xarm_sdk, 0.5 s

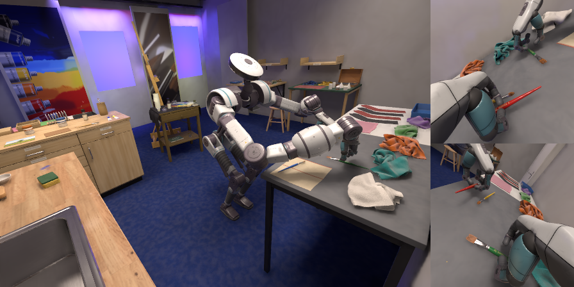R 822 63 830, 1 1 -100, 7 100 1, 14, tips 24 34 134, 26 83 135, 9 54 93. L 617 266 840, -1 0 -100, -100 -7 1, 0, tips 24 -42 133, 27 -70 135, 9 -55 81. Base. Camera 1107 -1068 1407, -72 57 -41, 65 76 -8
right.set_servo_cartesian([821.7, 62.7, 830.3, 179.3, 0.2, 175.8])
right.set_gripper_position(102)
right.move_thumb(24.1, 34.1, 133.6)
right.move_index(25.9, 83.3, 135.2)
right.move_middle(8.6, 54.3, 92.8)
left.set_servo_cartesian([617.1, 266.1, 840.4, 179.7, -0.2, -85.8])
left.set_gripper_position(0)
left.move_thumb(24.1, -42.4, 133.3)
left.move_index(27.5, -70.3, 135.0)
left.move_middle(8.7, -55.2, 80.9)
base.move(0.0, 0.0, 0.0)

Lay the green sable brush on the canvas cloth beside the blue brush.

right.set_servo_cartesian([822.8, 62.2, 801.4, 179.3, 0.3, 175.7])
right.set_gripper_position(100)
right.move_thumb(24.4, 34.2, 133.7)
right.move_index(26.0, 83.3, 135.2)
right.move_middle(8.6, 54.4, 92.5)
left.move_thumb(24.1, -45.4, 132.3)
left.move_index(28.1, -66.7, 133.3)
left.move_middle(8.7, -54.7, 81.6)
